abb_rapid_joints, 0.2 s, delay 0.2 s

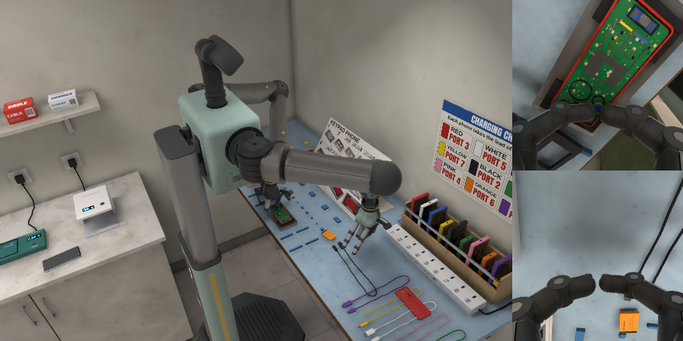R joints 92 50 -124 107 -58 -8 -50, 456 -288 924, 0 1 -100, -97 -25 0, 2, tips 0 -11 129, 23 103 129, 0 9 130, -23 103 129. L joints 79 12 -127 126 -63 -31 -131, 252 79 885, 0 1 -100, -87 -49 -1, 4, tips 0 11 129, 23 -87 141, 0 -10 131, -23 -86 140. Torso joints 882. Base. Camera -286 -1140 2066, 29 75 -59, 90 -43 -10
T_ROB_R: MoveAbsJ [91.7,49.6,-124.0,106.8,-57.9,-7.7,-49.8], vmax, fine, tool0;
T_ROB_R: g_MoveTo 2.4;
T_ROB_R: Set_thumb [0.0,-11.1,129.2];
T_ROB_R: Set_index [23.0,102.6,129.2];
T_ROB_R: Set_middle [0.0,9.0,130.2];
T_ROB_R: Set_ring [-23.0,102.9,128.8];
T_ROB_L: MoveAbsJ [79.0,12.3,-127.0,125.8,-63.1,-31.3,-130.7], vmax, fine, tool0;
T_ROB_L: g_MoveTo 3.8;
T_ROB_L: Set_thumb [0.0,11.4,129.3];
T_ROB_L: Set_index [23.0,-86.5,140.9];
T_ROB_L: Set_middle [0.0,-10.1,130.9];
T_ROB_L: Set_ring [-23.0,-86.4,140.4];
Set_torso [882.2];
Set_base [0.0,0.0,0.0];

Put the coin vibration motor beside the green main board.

T_ROB_R: g_MoveTo 3.2;
T_ROB_R: Set_thumb [0.0,-11.4,129.1];
T_ROB_R: Set_index [23.0,102.9,129.4];
T_ROB_R: Set_middle [0.0,9.3,130.4];
T_ROB_R: Set_ring [-23.0,102.8,128.9];
T_ROB_L: MoveAbsJ [78.6,11.9,-127.3,125.4,-63.0,-32.0,-130.7], vmax, fine, tool0;
T_ROB_L: g_MoveTo 0.0;
T_ROB_L: Set_thumb [0.0,8.9,127.6];
T_ROB_L: Set_index [23.0,-86.5,141.0];
T_ROB_L: Set_middle [0.0,-5.9,128.2];
T_ROB_L: Set_ring [-23.0,-86.2,140.6];
Set_base [0.0,-0.1,0.0];
